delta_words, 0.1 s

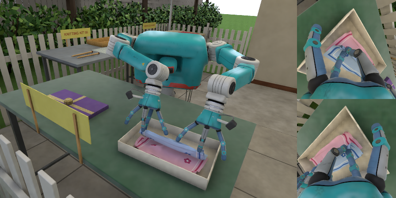R 4 415 599, -19 89 -42, 36 46 81, 0, tips 0 -7 126, 76 0 122, 0 4 127, -85 0 118. L 188 415 494, -27 88 -39, -36 -46 -81, 0, tips 0 5 125, 76 0 122, 0 -8 125, -76 0 122. Base. Camera 1284, 2 44 90, 100 -5 0

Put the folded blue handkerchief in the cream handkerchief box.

R left 11 down 21 near 19 tipnear 1 tipleft 1 open 1t500516491i500500500m500480489r499500500 L left 11 down 21 near 19 tipnear 1 tipleft 1t500487493i500500500m500519489r500500500 B500500500
